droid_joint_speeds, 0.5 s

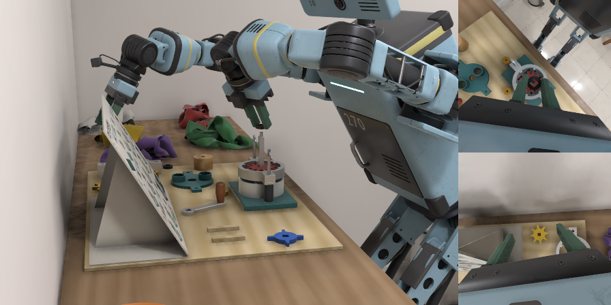R joints 129 20 -92 52 80 -71 -146, 766 -194 185, 50 1 -87, 1 -100 0, 86. L joints 143 21 -104 92 142 -83 91, 418 23 202, -45 -22 -87, -45 89 1, 27. Torso joints 370. Base. Camera 1023 1486 536, -33 -91 -25, -94 34 -1

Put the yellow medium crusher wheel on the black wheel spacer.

[-0.30, 0.02, -0.16, 0.04, -0.14, 0.36, 0.14, 0.22, 0.00, 0.00, 0.00, 0.00, 0.00, 0.00, 0.00, 0.99, -0.001, 0.000, 0.000, 0.000]
